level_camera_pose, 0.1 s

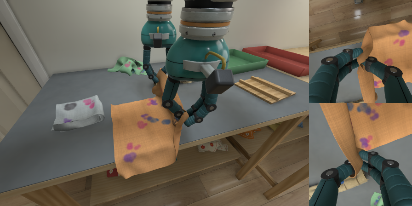R 10 177 362, 0 100 0, -100 0 1, 0, tips 0 -5 147, 12 5 148, -12 4 148. L 63 179 188, 1 100 1, -100 1 -1, 0, tips 0 5 144, 12 -4 146, -12 -6 147. Base. Head -15 38. Camera 274, 0 62 79, 100 0 0
R503544341500600500400500501000t500500500i500500500m500500500 L516545297501600501400501499000t500500500i500500500m500500500 B500500500 E500500

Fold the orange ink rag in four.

R497543339500600500400500499000t500525485i500481490m500480490 L511544295501600500400501498000t500483491i500515492m500516492
